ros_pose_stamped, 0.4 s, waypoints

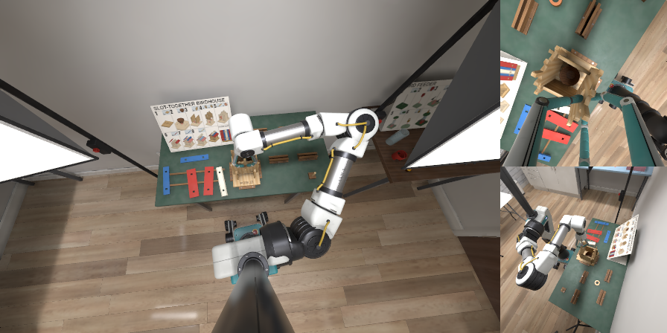R 415 -59 216, -4 -1 -100, -99 12 4, 12, tips 0 -7 199, 12 9 200, -12 9 199. Base. Camera 100 -18 996, 35 -7 -93, -21 -98 0
pose: {position: {x: 0.4155, y: -0.0594, z: 0.2158}, orientation: {x: 0.665, y: -0.747, z: -0.009, w: 0.017}}
gripper: {position: 0.0119}
thumb: {thumb_x: 0.0000, thumb_y: -0.0065, thumb_z: 0.1988}
index: {index_x: 0.0121, index_y: 0.0093, index_z: 0.1996}
middle: {middle_x: -0.0120, middle_y: 0.0093, middle_z: 0.1992}
base: {forward: 0.0000, left: 0.0000, turn_left: 0.000}

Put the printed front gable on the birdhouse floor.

pose: {position: {x: 0.4151, y: -0.0590, z: 0.2057}, orientation: {x: 0.665, y: -0.747, z: -0.009, w: 0.017}}
gripper: {position: 0.0147}
thumb: {thumb_x: 0.0000, thumb_y: 0.0182, thumb_z: 0.1883}
index: {index_x: 0.0082, index_y: -0.0087, index_z: 0.1954}
middle: {middle_x: -0.0081, middle_y: -0.0087, middle_z: 0.1949}
